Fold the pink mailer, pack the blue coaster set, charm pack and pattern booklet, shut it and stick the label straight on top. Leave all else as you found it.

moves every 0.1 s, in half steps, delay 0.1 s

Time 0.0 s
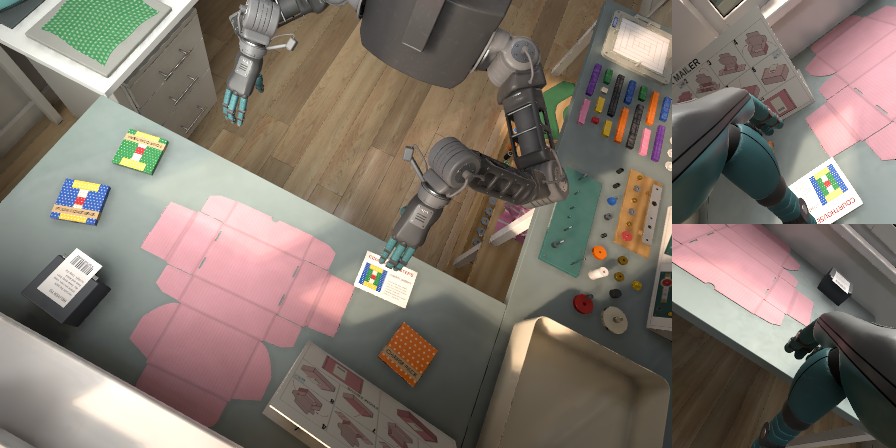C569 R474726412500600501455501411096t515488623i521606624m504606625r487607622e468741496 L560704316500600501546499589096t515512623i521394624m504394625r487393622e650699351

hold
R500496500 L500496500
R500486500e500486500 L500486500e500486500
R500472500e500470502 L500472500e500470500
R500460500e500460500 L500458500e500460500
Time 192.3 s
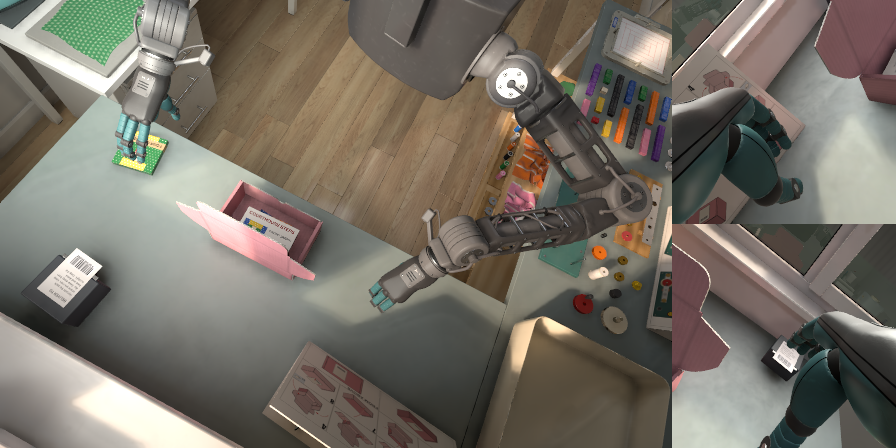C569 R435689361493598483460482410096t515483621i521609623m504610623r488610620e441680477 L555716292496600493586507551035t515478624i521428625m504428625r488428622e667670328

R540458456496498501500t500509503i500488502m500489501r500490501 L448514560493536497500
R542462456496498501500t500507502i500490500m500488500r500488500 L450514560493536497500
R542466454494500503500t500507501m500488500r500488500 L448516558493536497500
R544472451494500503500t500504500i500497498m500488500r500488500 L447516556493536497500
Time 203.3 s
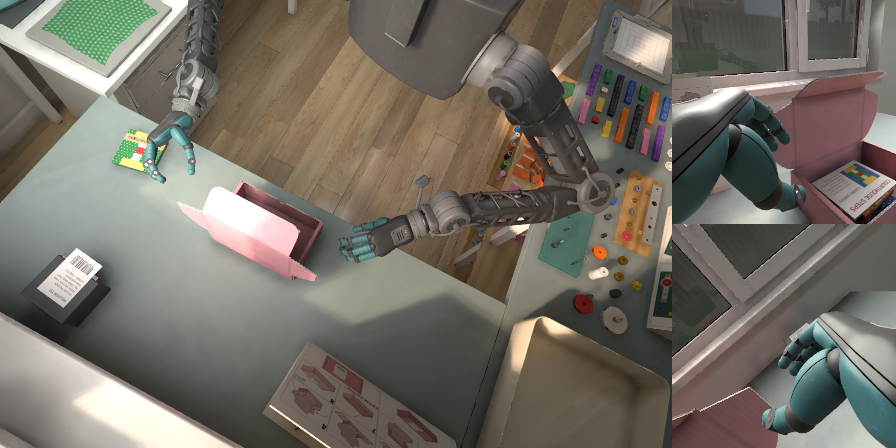C569 R439710352532534411406500466049t515515624i521579626m504579625r488580622e450692493 L536712319431571515558541571050t515486624i521421625m503421625r488420622e672694347

L500492474520474515500
L496496472520474515500
L492498475520472515500
L490500475521472517500
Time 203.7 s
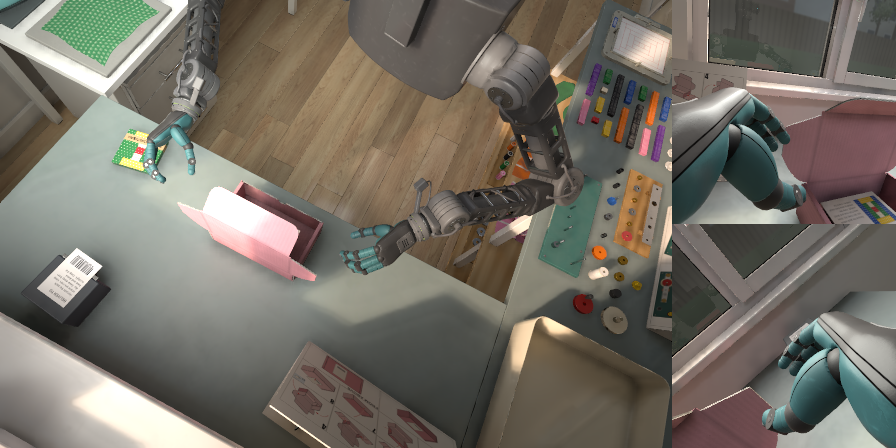C569 R439710352532534411406500466049t515515624i521579626m504579625r488580622e450692493 L536710313421560511537534586050t515486624i521421625m503421625r488420622e668709358

L490500475519472518500
L490502475520472515500
L488502475520474515500
L488502475520474515500
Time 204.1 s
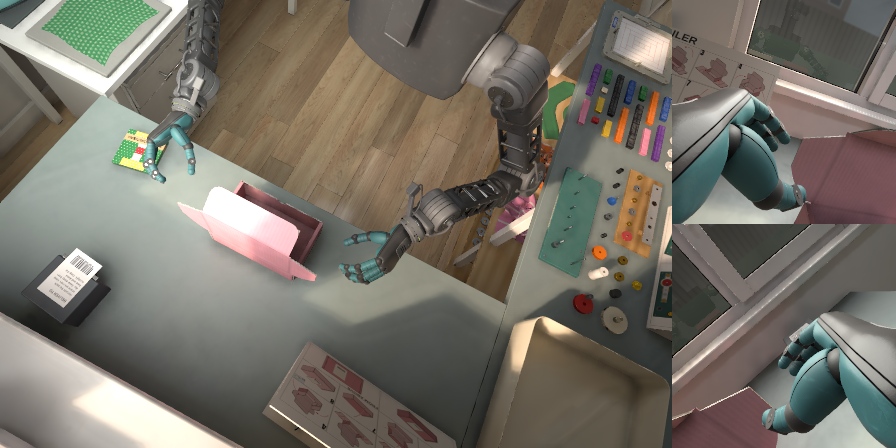C569 R439710352532534411406500466049t515515624i521579626m504579625r488580622e450692493 L533710307413549502515523596050t515486624i521421625m503421625r488420622e655724371

L488502475520472515500
L487502478521472517500
L490502485521472517500e428526549
L495504491518474514500e452514533
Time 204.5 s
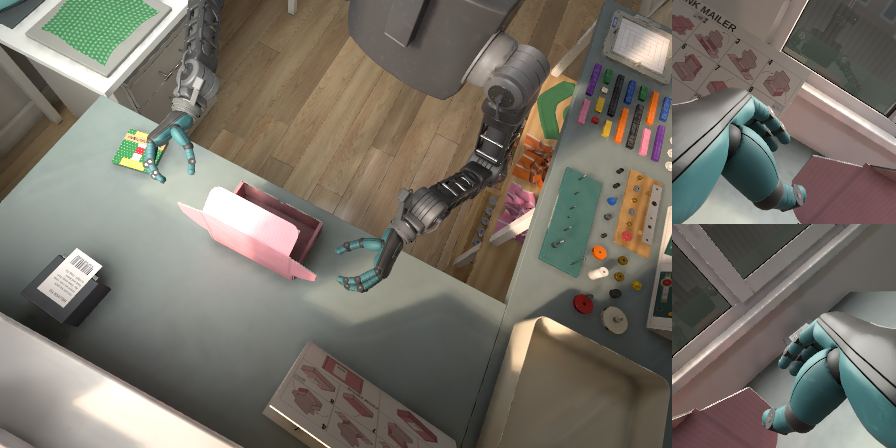C569 R439710352532534411406500466049t515515624i521579626m504579625r488580622e450692493 L530710302408538491493507599050t515486624i521421625m503421625r488420622e638733382

R502500500 L497502496511484508500e476506516
hold
hold
L500498500
hold
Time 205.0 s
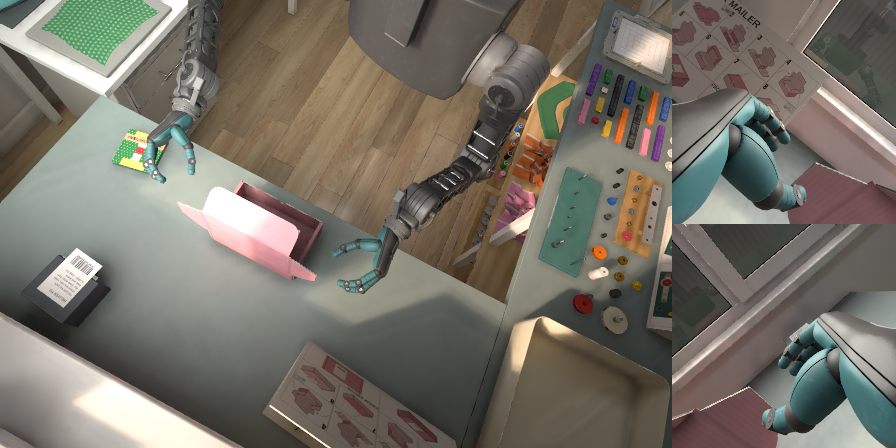C569 R439710352532534411406500466049t515515624i521579626m504579625r488580622e450692493 L529710301407534484483500599050t515486624i521421625m503421625r488420622e632735386

hold
R507508477 L481506497e496500484
R514514454 L463514493e492500471
R518514441 L456516490e489500465
R516514443 L456516490e487500465
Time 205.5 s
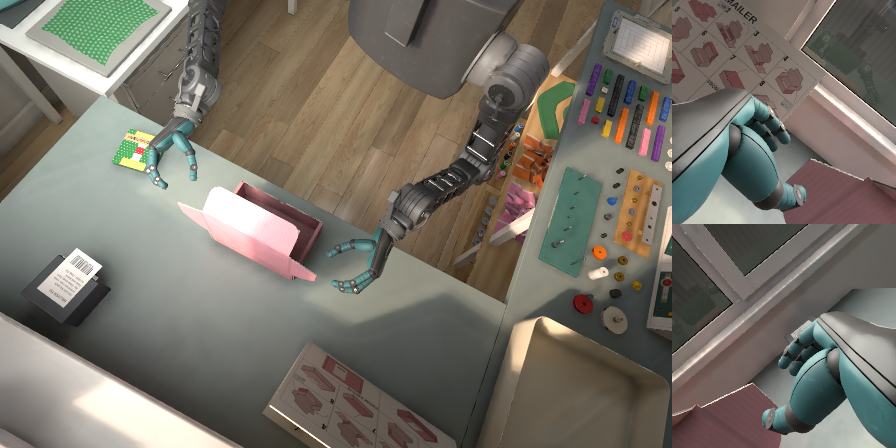C569 R441711348532534411406500466049t515515624i521579626m504579625r488580622e451696489 L525711301407534484483500599050t515486624i521421625m503421625r488420622e631735383

R517518451 L456518492e478502475
R516518457t500506500i500495500m500495500r500495500 L457516494t500494500i500505500m501504500r500505500e477500479
R512512470 L467512497500498500500e483500482
R507506481500498500500t500506500i500495500m500495500r500495500 L481506497500496500500i500505500m500504500r500505500e488500490
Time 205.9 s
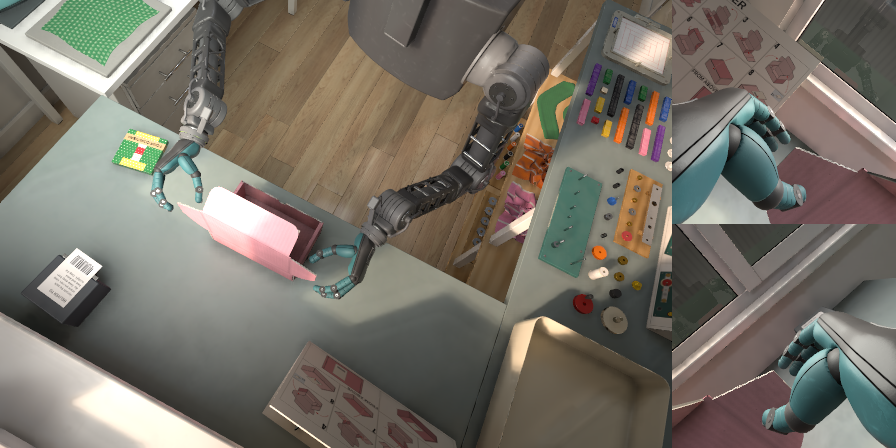C569 R445715336532534412406500466047t515516625i521578626m504578625r488578622e453703478 L516715299407534484483500599048t515484624i521422625m504421625r488421622e626735377

Rt500505500i500494500m500495500r500495500 L492504499t500496500i500505500m500504500r500505500e495500497
Rt500504500i500494500m500495500r500495500 Li500505500m500504500r500505500e500500498
R501500504500502500500t500504500i500494500m500494500r500495500 L503500504500498500500t500497500i500505500m500504500r500505500
R503500506500504500500t500504500i500494500m500495500r500495500 L503500506500496500500t500497500i500505500m500504500r500505500e504500501
